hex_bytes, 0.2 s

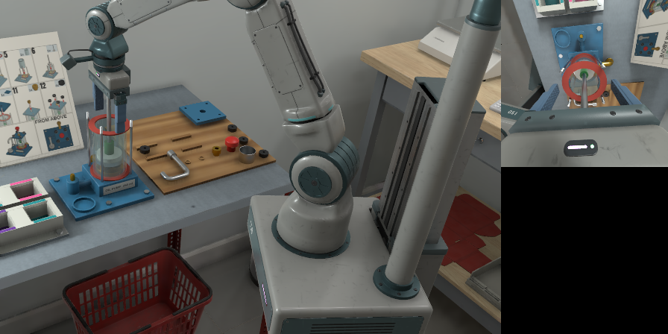R -237 707 1228, 0 100 1, -58 0 82, 101. Base. Camera 1750, 6 55 83, 99 -12 0

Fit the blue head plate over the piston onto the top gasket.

7F880262A80080080014E800800800
